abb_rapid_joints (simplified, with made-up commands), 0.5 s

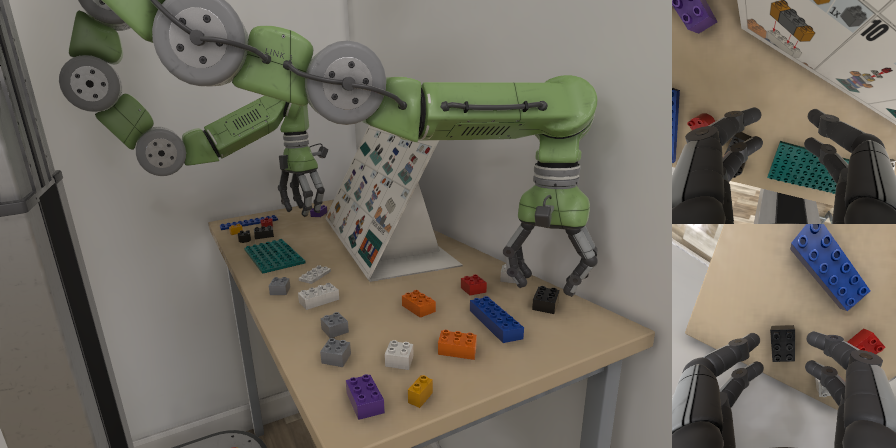R joints 15 40 18 28 147 104 7, 631 -347 48, -1 0 -100, -57 82 1, 50, tips 18 -33 147, 18 33 147, -18 33 147, -18 -33 147. L joints 0 -23 46 88 122 144 -129, 414 200 75, 0 1 -100, 31 -95 -1, 50, tips 18 33 147, 18 -33 147, -18 -33 147, -18 33 147. Torso joints 721. Base. Camera 113 -812 363, 34 89 -31, 92 -38 -8
T_ROB_R: MoveAbsJ [15.1,40.2,17.5,27.9,147.2,104.3,7.3], v10, fine, tool0;
T_ROB_R: g_MoveTo 49.8;
T_ROB_R: Set_thumb [18.4,-33.2,146.6];
T_ROB_R: Set_index [18.4,32.6,146.6];
T_ROB_R: Set_middle [-18.4,32.6,146.6];
T_ROB_R: Set_ring [-18.4,-32.6,146.6];
T_ROB_L: MoveAbsJ [0.2,-22.8,45.7,88.0,122.4,144.0,-129.4], v10, fine, tool0;
T_ROB_L: g_MoveTo 49.6;
T_ROB_L: Set_thumb [18.4,33.0,146.6];
T_ROB_L: Set_index [18.4,-32.6,146.6];
T_ROB_L: Set_middle [-18.4,-32.6,146.6];
T_ROB_L: Set_ring [-18.4,32.6,146.6];
Set_torso [721.5];
Set_base [0.0,0.0,0.0];

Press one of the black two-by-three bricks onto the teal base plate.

T_ROB_R: MoveAbsJ [15.0,41.8,14.7,27.4,148.6,101.0,8.7], v30, fine, tool0;
T_ROB_R: g_MoveTo 43.5;
T_ROB_R: Set_thumb [18.4,-28.2,146.6];
T_ROB_R: Set_index [18.4,27.6,146.6];
T_ROB_R: Set_middle [-18.4,27.6,146.6];
T_ROB_R: Set_ring [-18.4,-27.6,146.6];
T_ROB_L: MoveAbsJ [0.3,-22.7,45.5,88.2,122.3,144.2,-128.2], v10, fine, tool0;
T_ROB_L: g_MoveTo 50.1;
T_ROB_L: Set_thumb [18.4,33.3,146.5];
T_ROB_L: Set_index [18.4,-33.0,146.7];
T_ROB_L: Set_middle [-18.4,-33.0,146.7];
T_ROB_L: Set_ring [-18.4,33.0,146.7];
Set_base [0.1,0.0,0.0];
